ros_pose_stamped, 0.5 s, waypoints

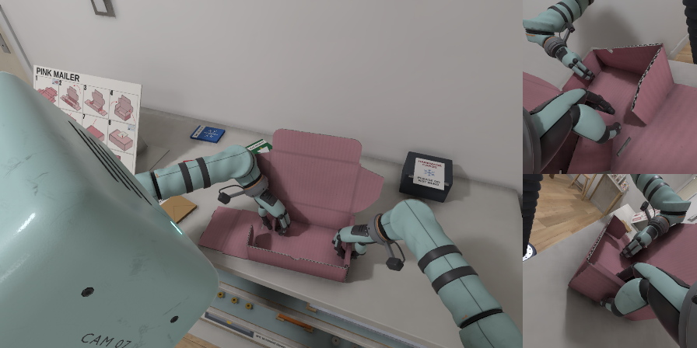R 531 -168 24, 0 0 -100, 15 99 0, 4, tips 10 32 103, 17 47 103, 4 51 104. L 554 27 14, -1 0 -100, 8 100 0, 13, tips 14 -32 102, 18 -63 105, 3 -52 104. Base. Camera 41 -171 691, 68 30 -67, 38 -92 -3
right_pose: {position: {x: 0.5308, y: -0.1678, z: 0.0235}, orientation: {x: -0.074, y: -0.997, z: -0.002, w: 0.000}}
right_gripper: {position: 0.0039}
right_thumb: {thumb_x: 0.0104, thumb_y: 0.0320, thumb_z: 0.1028}
right_index: {index_x: 0.0168, index_y: 0.0466, index_z: 0.1033}
right_middle: {middle_x: 0.0039, middle_y: 0.0505, middle_z: 0.1039}
left_pose: {position: {x: 0.5535, y: 0.0273, z: 0.0142}, orientation: {x: -0.042, y: -0.999, z: 0.001, w: 0.003}}
left_gripper: {position: 0.0131}
left_thumb: {thumb_x: 0.0142, thumb_y: -0.0319, thumb_z: 0.1015}
left_index: {index_x: 0.0177, index_y: -0.0629, index_z: 0.1046}
left_middle: {middle_x: 0.0034, middle_y: -0.0522, middle_z: 0.1038}
base: {forward: 0.0000, left: 0.0000, turn_left: 0.000}

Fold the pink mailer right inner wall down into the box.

right_pose: {position: {x: 0.5320, y: -0.1675, z: 0.0232}, orientation: {x: -0.074, y: -0.997, z: -0.001, w: 0.001}}
right_gripper: {position: 0.0000}
right_thumb: {thumb_x: 0.0194, thumb_y: 0.0617, thumb_z: 0.0859}
right_index: {index_x: 0.0167, index_y: 0.0326, index_z: 0.0963}
right_middle: {middle_x: 0.0039, middle_y: 0.0432, middle_z: 0.1008}
left_pose: {position: {x: 0.5555, y: 0.0294, z: 0.0417}, orientation: {x: -0.042, y: -0.999, z: -0.002, w: 0.001}}
left_gripper: {position: 0.0000}
left_thumb: {thumb_x: 0.0128, thumb_y: -0.0350, thumb_z: 0.1018}
left_index: {index_x: 0.0170, index_y: -0.0529, index_z: 0.1037}
left_middle: {middle_x: 0.0035, middle_y: -0.0457, middle_z: 0.1035}
base: {forward: 0.0001, left: 0.0000, turn_left: 0.000}
